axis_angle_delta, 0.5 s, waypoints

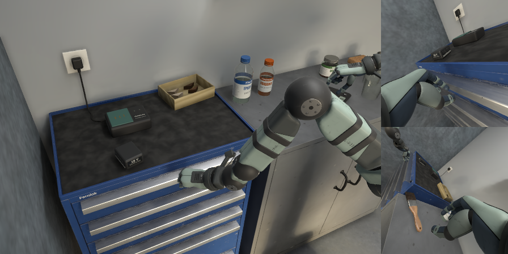R 440 -38 267, 22 22 -95, 67 67 32, 18, tips 13 18 104, 13 61 106, 5 37 63, -8 34 55. L 472 542 92, 51 -7 -85, -52 -82 -25, 6, tips 13 -27 105, 13 -54 106, 5 -37 63, -8 -34 55. Camera -90 864 806, 68 -40 -61, -51 -86 0

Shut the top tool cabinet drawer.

right position: -0.4 0.3 0.2; rotation: -0.07 -0.56 0.83 0.3; thumb: 0.0 0.0 0.0; index: 0.0 0.0 0.0; middle: 0.0 0.0 -0.1; ring: 0.0 0.0 0.0
left position: -5.0 0.8 4.8; rotation: -0.57 -0.81 0.09 0.5; gripper: 3.6; thumb: 0.0 2.2 0.0; index: 0.0 -2.0 -0.1; middle: 0.0 0.0 0.0; ring: 0.0 0.0 0.0
